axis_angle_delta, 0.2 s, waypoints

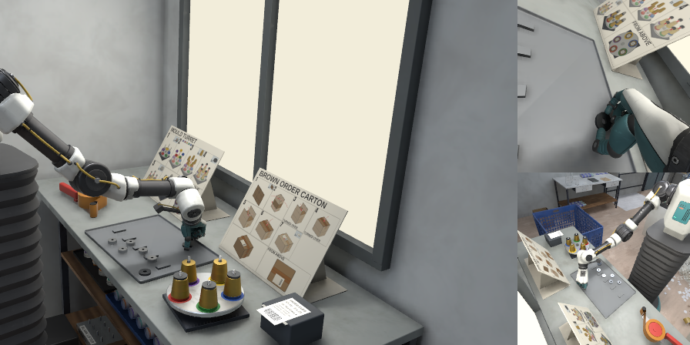R 565 -270 -1, 0 0 -100, 71 71 0, 17, tips 17 24 106, 17 68 107, 6 44 71, -10 40 63, -21 39 56. Base. Camera -485 -1585 827, 68 66 -31, 71 -70 7

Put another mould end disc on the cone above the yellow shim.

position: 0.0 0.0 0.3; gripper: 0.2; thumb: 0.0 0.8 -0.2; index: 0.1 -0.8 -0.2; middle: 0.0 0.0 -0.2; ring: 0.0 0.0 -0.2; little: 0.0 0.0 -0.2
base: 0.0 0.0 0.0
